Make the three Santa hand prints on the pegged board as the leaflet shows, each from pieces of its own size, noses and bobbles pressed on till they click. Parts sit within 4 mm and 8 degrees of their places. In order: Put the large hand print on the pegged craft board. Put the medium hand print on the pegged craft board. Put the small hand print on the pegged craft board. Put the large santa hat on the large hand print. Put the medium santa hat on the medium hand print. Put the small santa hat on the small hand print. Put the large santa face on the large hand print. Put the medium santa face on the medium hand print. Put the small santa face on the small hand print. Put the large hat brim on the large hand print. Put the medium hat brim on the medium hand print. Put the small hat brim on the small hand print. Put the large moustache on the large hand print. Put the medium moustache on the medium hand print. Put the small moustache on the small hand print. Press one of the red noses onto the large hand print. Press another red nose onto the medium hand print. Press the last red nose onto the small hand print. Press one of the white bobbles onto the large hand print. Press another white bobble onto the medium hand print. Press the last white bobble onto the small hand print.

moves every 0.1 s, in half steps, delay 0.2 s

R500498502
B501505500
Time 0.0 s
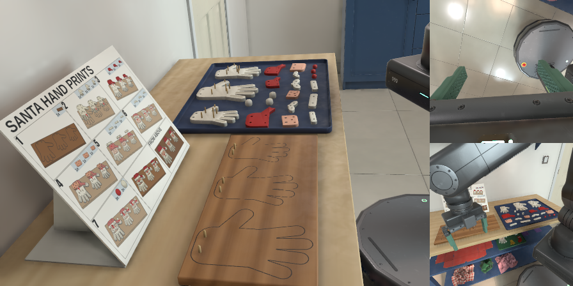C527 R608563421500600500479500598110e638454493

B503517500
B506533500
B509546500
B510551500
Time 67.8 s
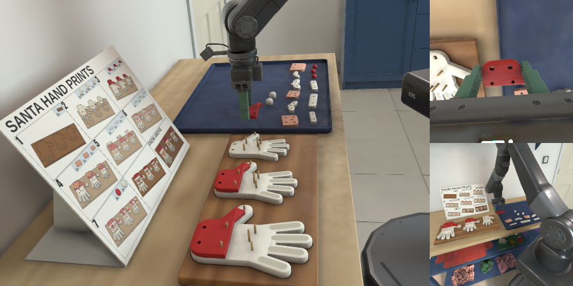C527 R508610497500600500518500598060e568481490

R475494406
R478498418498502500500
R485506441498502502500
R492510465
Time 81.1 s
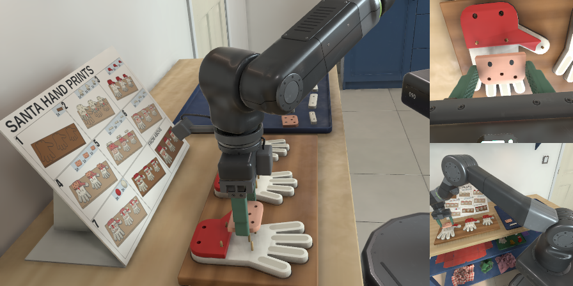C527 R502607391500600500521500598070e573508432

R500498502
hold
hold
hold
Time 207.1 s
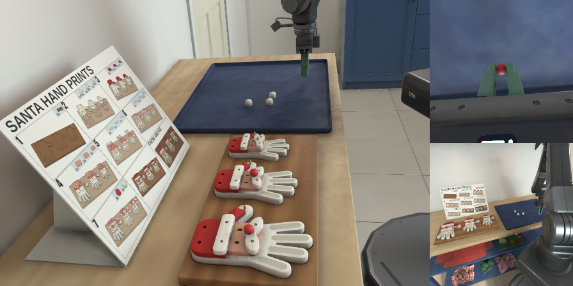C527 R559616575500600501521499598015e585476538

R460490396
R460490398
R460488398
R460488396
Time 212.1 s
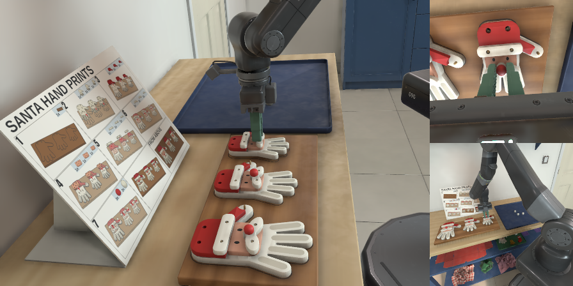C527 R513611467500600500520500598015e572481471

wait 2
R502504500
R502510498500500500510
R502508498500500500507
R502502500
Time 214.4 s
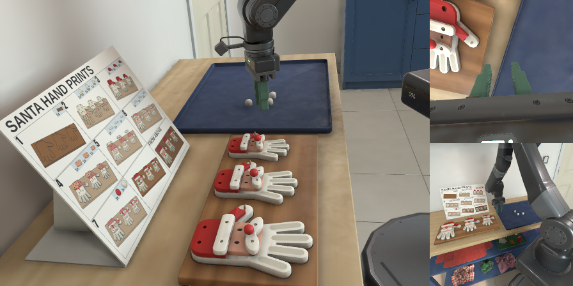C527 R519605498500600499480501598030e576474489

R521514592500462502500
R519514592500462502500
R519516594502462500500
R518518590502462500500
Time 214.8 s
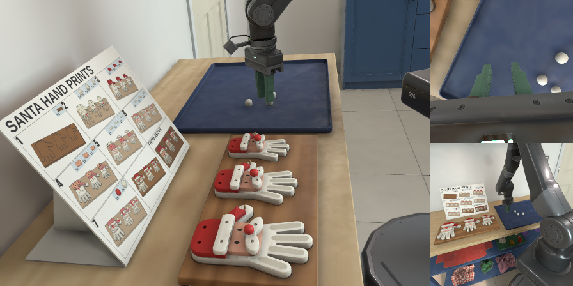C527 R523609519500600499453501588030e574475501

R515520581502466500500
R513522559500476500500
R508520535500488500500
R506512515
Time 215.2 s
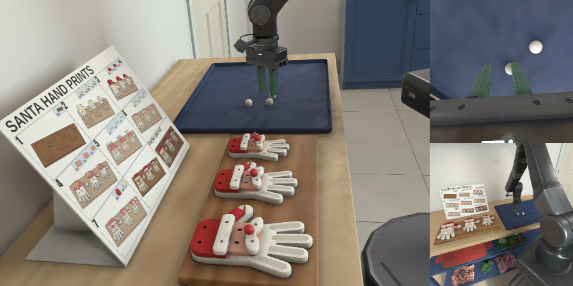C527 R526613536500600499433500574030e572478512

R502502504502498502500
hold
hold
hold
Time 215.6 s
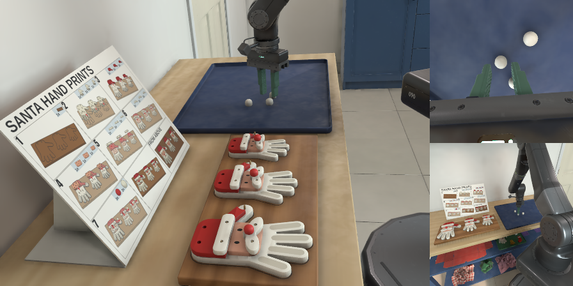C527 R528616543500600500427500568030e571480516

hold
R502498496
hold
hold
hold
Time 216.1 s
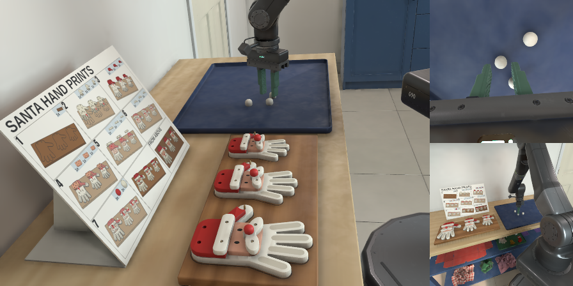C527 R528616543500600500427500568030e571480516

R502512498
R502526498
R502530498
R502526498
R502516500
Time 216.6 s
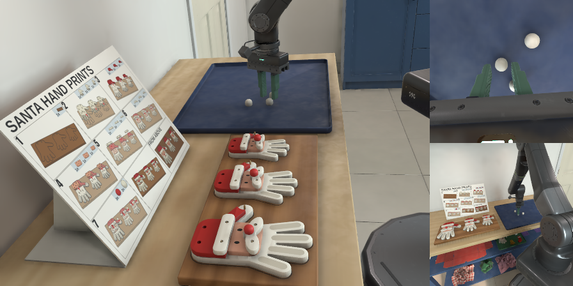C527 R528619543500600500427500568030e569482516

hold
hold
R502498498500500500493
R502498498
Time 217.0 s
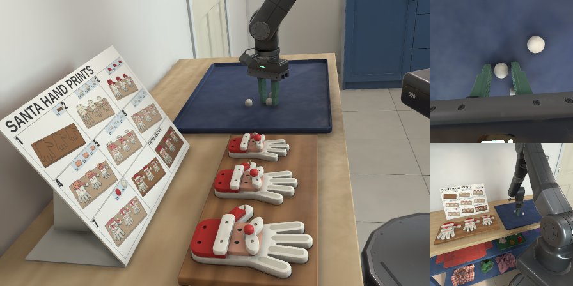C527 R528623543500600500426500568030e567485517

hold
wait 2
R502498500500500500493
hold
R502498500500500500493
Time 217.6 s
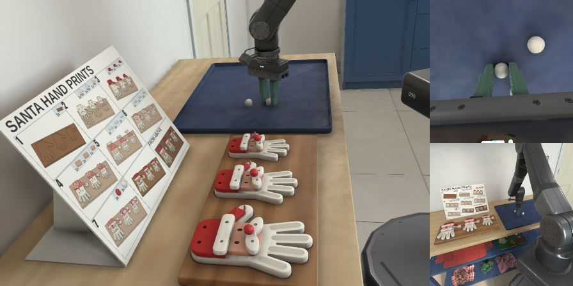C527 R527623543500600500426500568023e567485517

R502498498
hold
R502498498500500500504
hold
R502498500
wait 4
R501486490
R497476476
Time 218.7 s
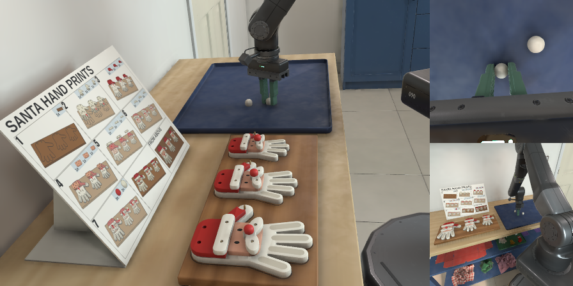C527 R528623543500600500426500568019e567485517

R492470451
R490472429
R486476411
R483478401
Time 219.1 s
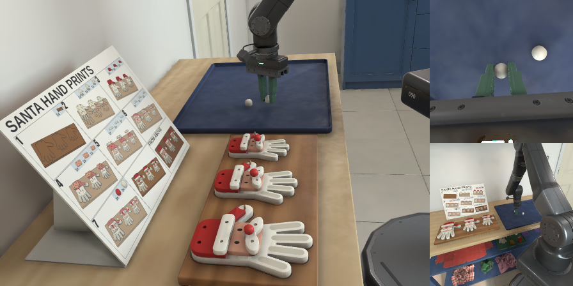C527 R526618535500600500426500568019e569482513

R482478397
R484478397
R482480397
R482480397
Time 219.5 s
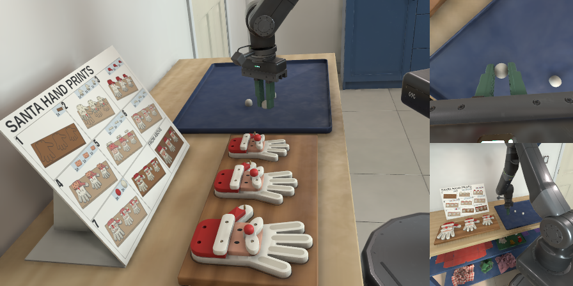C527 R522614514500600500427500568019e570478499

R482480397
R482480399
R482480399
R482484397500498500500
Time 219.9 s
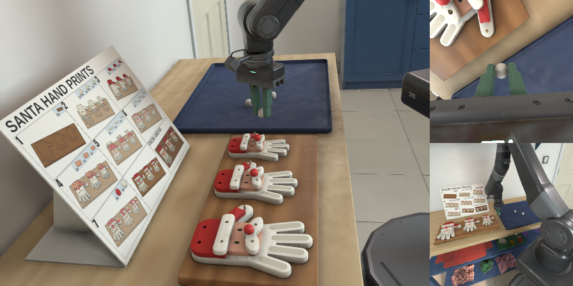C527 R518610492500600500427500568019e573477486

R482486397
R482488397
R482490397
R482494397
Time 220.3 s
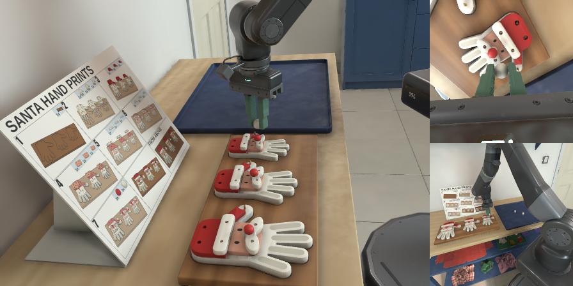C527 R513606470500600501426500567019e574478474

R482496399
R482498399
R482500397498498500500
R482502397
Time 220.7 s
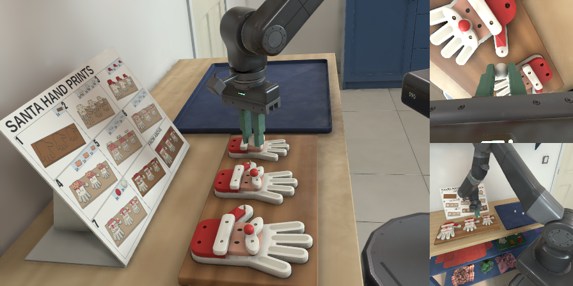C527 R510605450500600501426500567019e575482463

R482504399
R483510401
R483516409
R487522421
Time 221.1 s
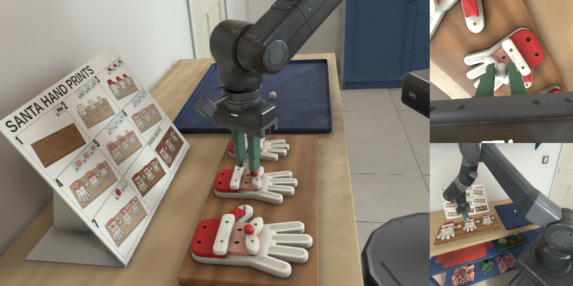C527 R505606425501600500425500567019e574490452

R492524447
R497522472
R497512490
R500504498
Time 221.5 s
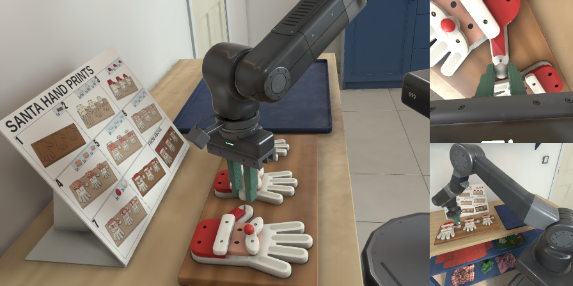C527 R502612410501600501425500566019e572500442

hold
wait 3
R500498504
R501496506
hold
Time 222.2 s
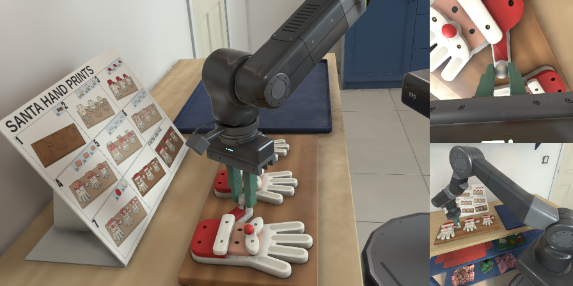C527 R502613409500600500425500566019e571501441

hold
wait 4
R500504502
R500512502
R500514504
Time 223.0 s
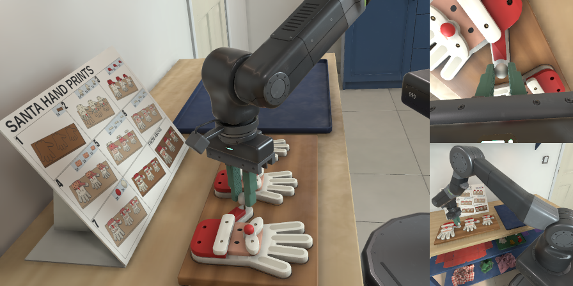C527 R502613410500600500425500566019e571501441

R502510502
R502508502
hold
hold
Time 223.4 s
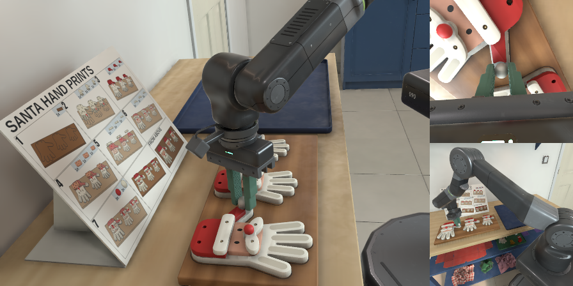C527 R501615410500600500425500566019e570502441

R502498504
R502492504
R502490502
hold
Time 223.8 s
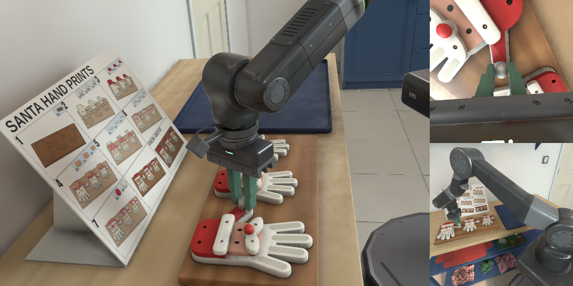C527 R502615410500600500425500567019e570502441

hold
hold
R500500502
R498502500
R498504500
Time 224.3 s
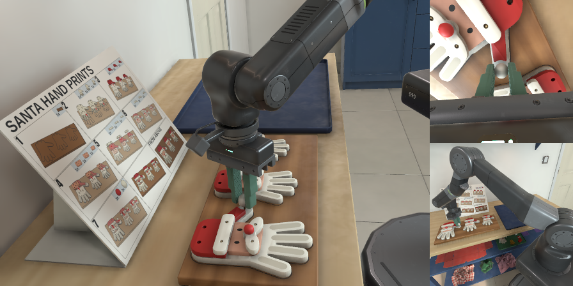C527 R502614410500600500425500566019e571502441

R500504502
R502508502
R502510502
R502512502
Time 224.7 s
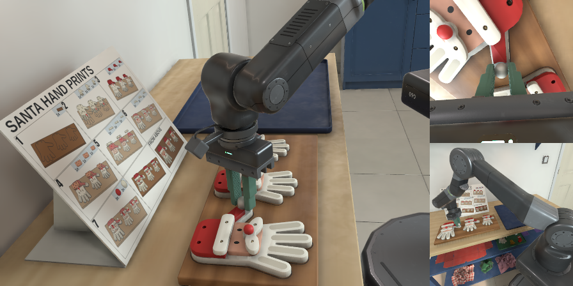C527 R501615409500600500425500566019e570503441

hold
hold
R502500502
R502492502
R502490502
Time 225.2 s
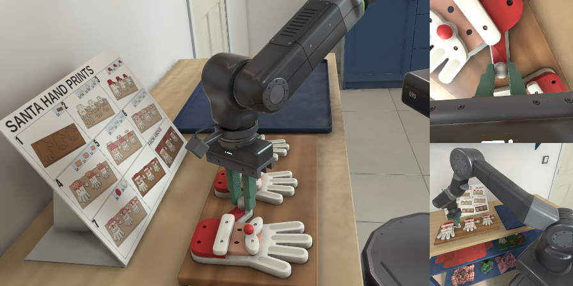C527 R501615409500600499425501567019e570503441

hold
hold
hold
R500500504
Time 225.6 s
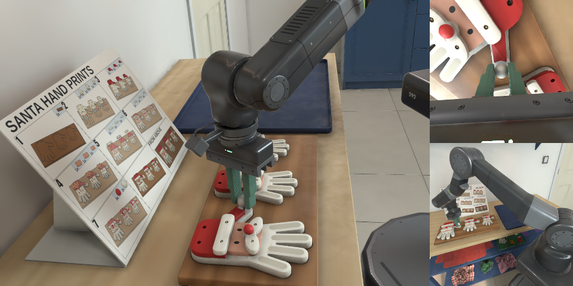C527 R501614409500600500425500566019e571502441

R498502504
R498506502
R500506502
R500508502
R500510502
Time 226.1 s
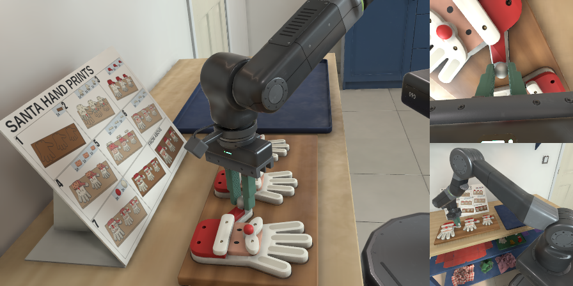C527 R501615410501600500425500567019e570503441

R500512502
hold
hold
R500500502
R500492502
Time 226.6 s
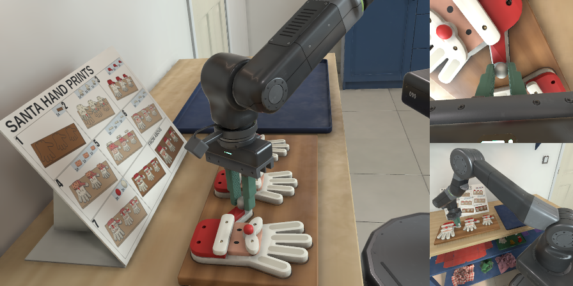C527 R501615410500600499425501566019e570503441

R500490502
hold
hold
hold
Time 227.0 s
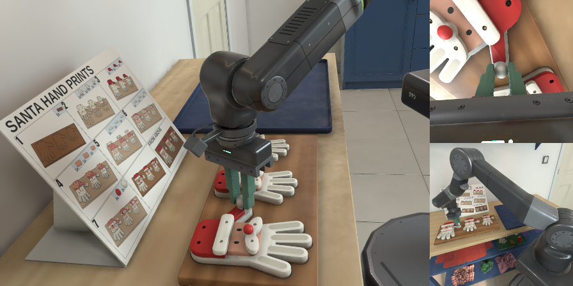C527 R501614410500600500425500567019e570502441

R502500502
R504502500500498502500
R504504500
R502504502
R500508502
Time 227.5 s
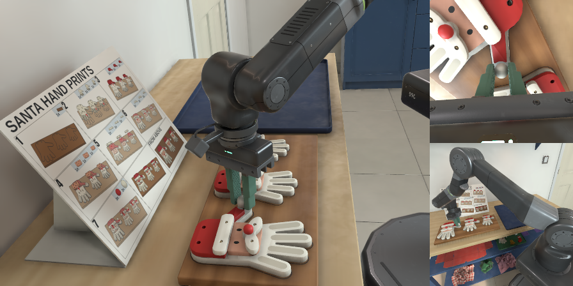C527 R501614409500600500425500566019e571502441

R500510502
hold
hold
hold
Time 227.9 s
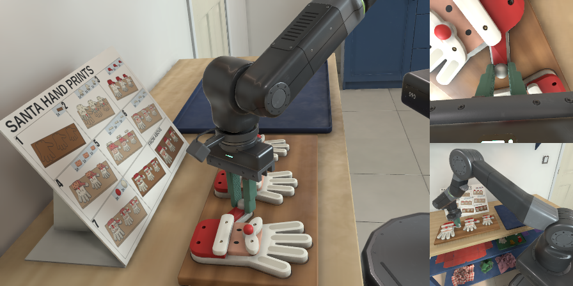C527 R501616409500600500425499566019e570503441

R502512500
R502522500
R502526500
hold
R502512500
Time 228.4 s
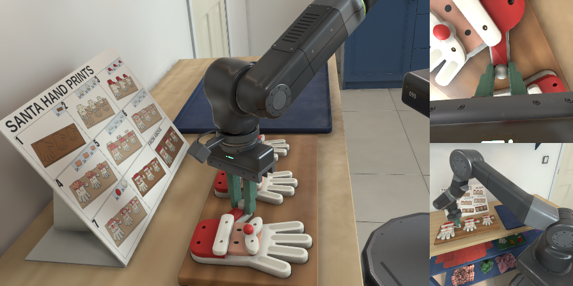C527 R501617410499600500425499566020e570504440

R502502500
R502494500
R502490500
R502488500
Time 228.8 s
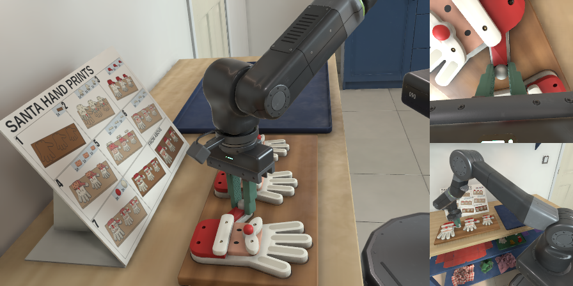C527 R501617409500600500425500566019e570504440

hold
R500494500498500500500
hold
hold
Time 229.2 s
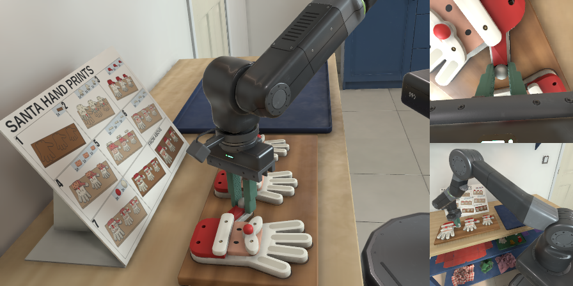C527 R501616409500600501425499566019e570503440

R500502502
R500506502498500500510
R500504502498500500506
hold
hold
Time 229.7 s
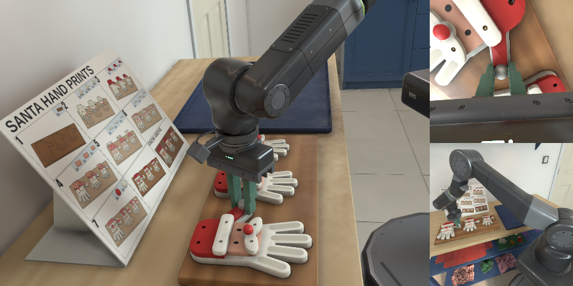C527 R501617409500600500425500566019e570504440

R502496502
R502484502
R502466502
R501450506
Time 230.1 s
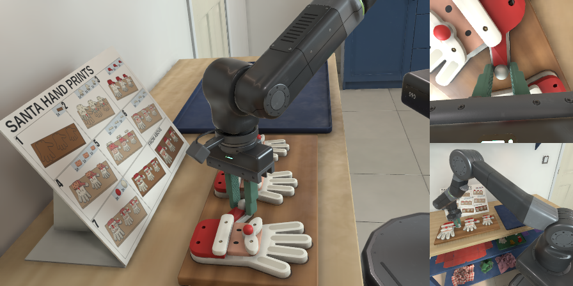C527 R501616409500600500425500566025e570504441

R502440514500500500504
R505452542
R506470572
R507488594
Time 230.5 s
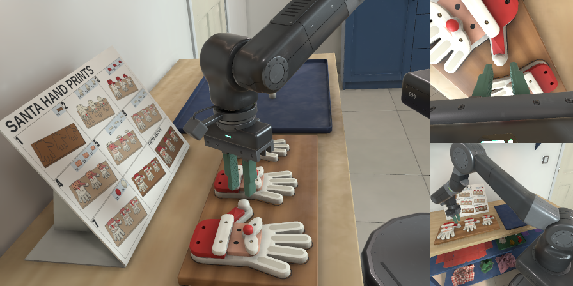C527 R501606411500600500425500566025e572498443

R510498602
R510504606
R510504608500502500500
R510506608
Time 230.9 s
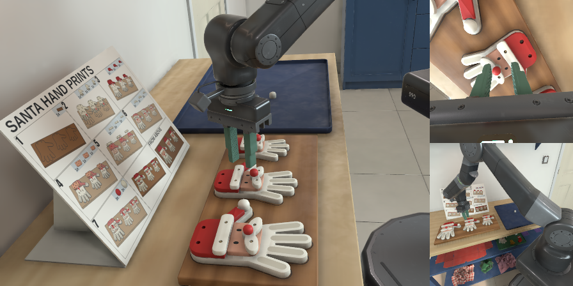C527 R503604431500600500425500566029e573489453

R510506606
R510504606
R510504606
R510506606
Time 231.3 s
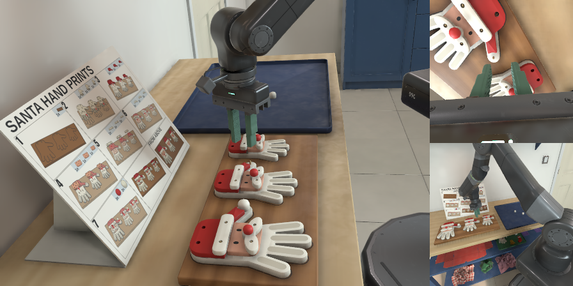C527 R505606454500600499425500566029e572484464

R510508606502502500500
R510508606
R510506606
R510506606
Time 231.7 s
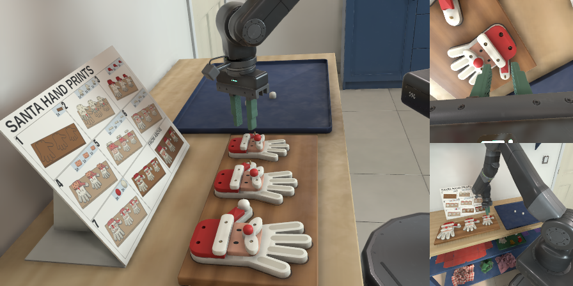C527 R507607477500600500426500567029e571481476

R510508606
R510508606
R510508606
R510508604
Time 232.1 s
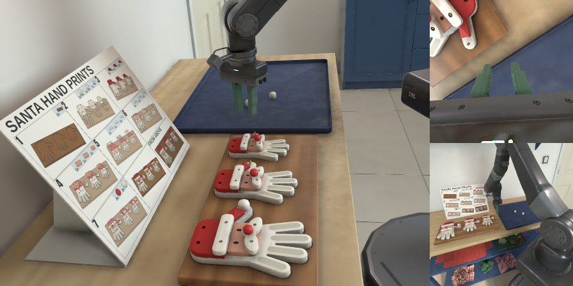C527 R509609500500600500426500567029e569480488

R510508604500502500500
R510508604
R510510602
R511512593
